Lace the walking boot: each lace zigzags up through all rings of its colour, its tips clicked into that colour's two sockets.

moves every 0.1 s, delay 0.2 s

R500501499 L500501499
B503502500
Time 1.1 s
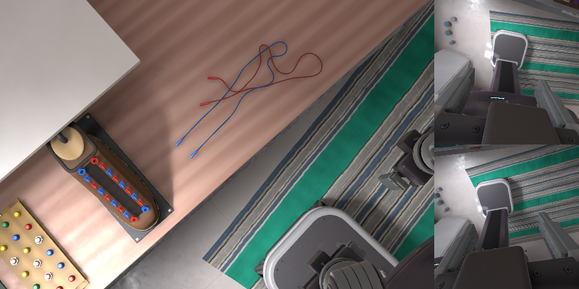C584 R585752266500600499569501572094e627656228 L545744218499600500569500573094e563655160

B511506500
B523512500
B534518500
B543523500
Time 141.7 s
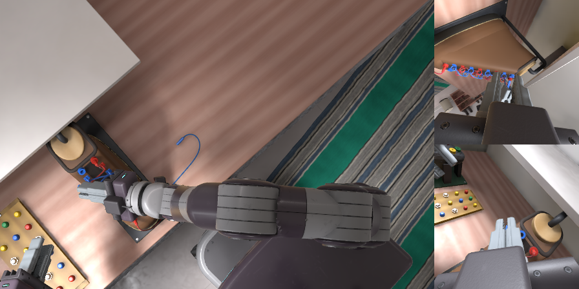C584 R428792255412544520493447585005e511707245 L407792227514553584453429552020e442709178

R501500509495524493500
R501501509495521494500
R500501508496516495500
R500501506497512497500
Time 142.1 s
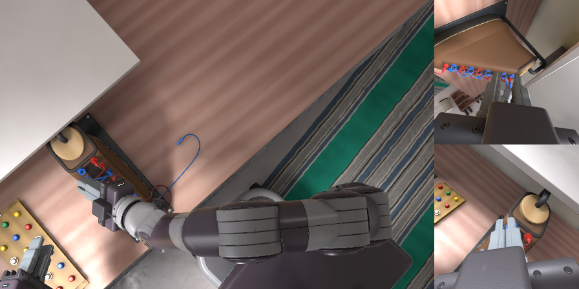C584 R428791258429554545519453586005e511705239 L407792227513553584453429552020e442709178

R501501504498508498500
hold
hold
R500502503
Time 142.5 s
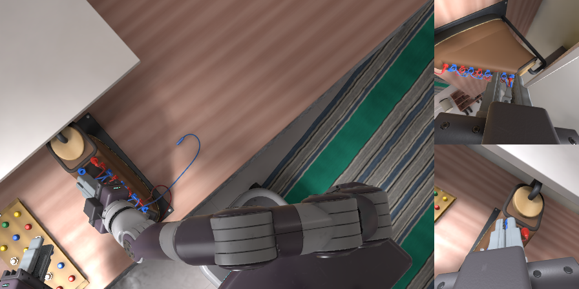C584 R428790259437558551527455585005e509705237 L407792227513553584453429552020e442708178

hold
hold
R498506506e500507496 Le502504494
R496511509500501499500
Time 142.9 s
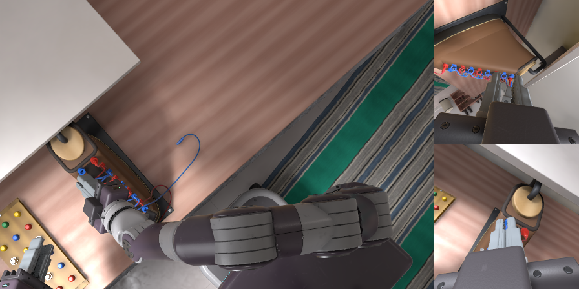C584 R428790259437558551527455585005e509705237 L407792227513553584453429552020e442708178

R495511509
R495508508
R496508507
R496509507
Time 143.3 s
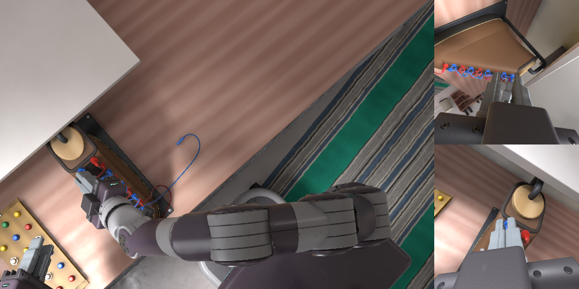C584 R426794262438559552528455585005e507708239 L407792227513553584454429552020e443709178

R495510508
R494510509
R495509508
hold
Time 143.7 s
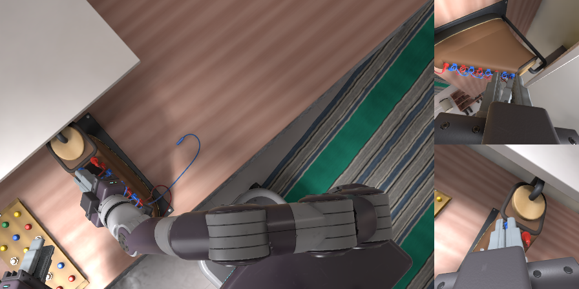C584 R426795262438558552528454585005e506710239 L407791227513553584454429552020e443709178

hold
R498506505
R500503503
R500502502
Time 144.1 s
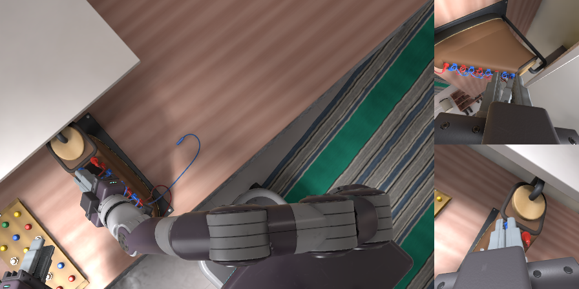C584 R426795262438558552528454585005e506710239 L407792227513553584454429552020e442710178

hold
hold
hold
R500501502
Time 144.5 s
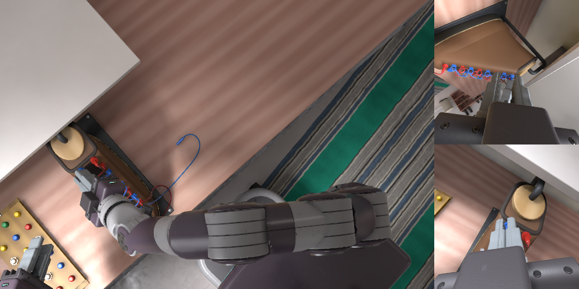C584 R426795262438559552527455585005e507709239 L407792227513553584453429552020e443709178

R501500501
hold
hold
L501501501
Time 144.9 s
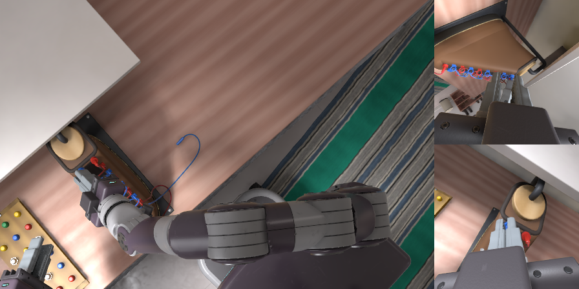C584 R426795262438559552527455585005e507709239 L406792227513553584453429553020e443709178

hold
hold
R501502502
hold
hold
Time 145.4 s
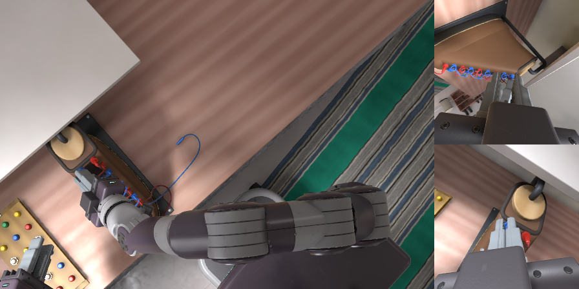C584 R426795262438559552527455585005e507709239 L407792227513553584453429552020e443709178

hold
R501502501500500499515
hold
R501501501
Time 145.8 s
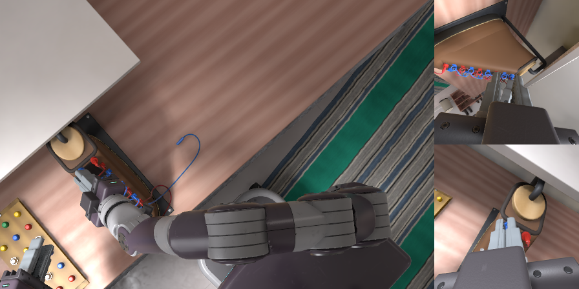C584 R426795262438559552527454585020e507709239 L407792227513553584453429552020e443709178

R503497499499498501500
R507491494498495501500
R514487491496492499500
R520486489495489498500
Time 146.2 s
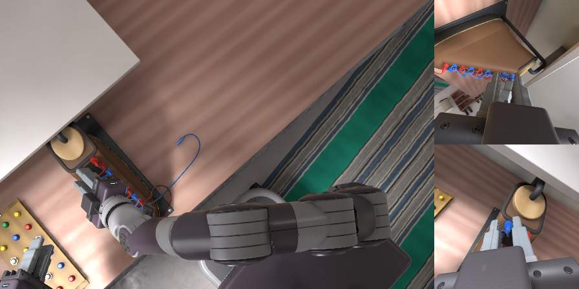C584 R427792260436559549525456586020e509706239 L407792227513553584453429552020e443709178

R525494494495488498500
R530507501495488498500
R531517507494488498500
R530523511494487498500
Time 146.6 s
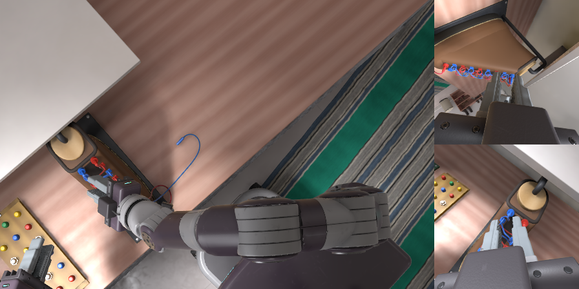C584 R437789257430564533509461592020e520698242 L407792227514553584453429552020e443709178

R529525514494487498500
R527526515494487498500
R524527516494487498500
R523527517494487497500
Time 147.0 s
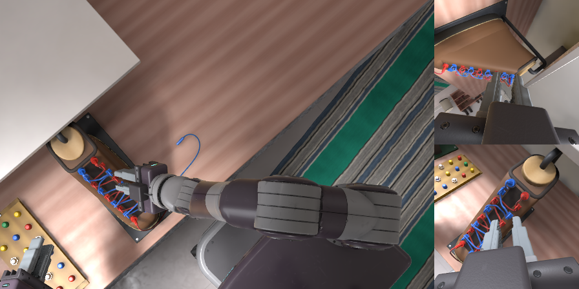C584 R448797261428567517493468595020e525699248 L407792227514553584453429552020e443709178

R521527518494487497500
R520527519495487498500
R520527520495487498500
R519527520494487498500
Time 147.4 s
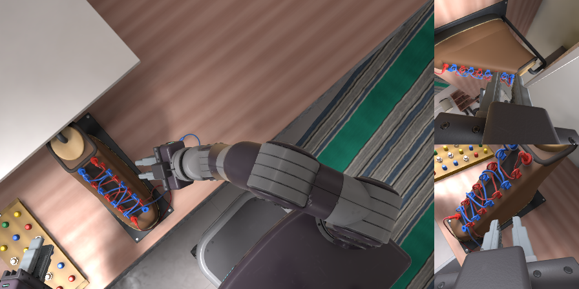C584 R459810269429570495471478593020e523706264 L407792227513553584453429552020e443709178

R518527521494487498500
R518528521495487498500
R517528522495487498500
R517527522495487498500
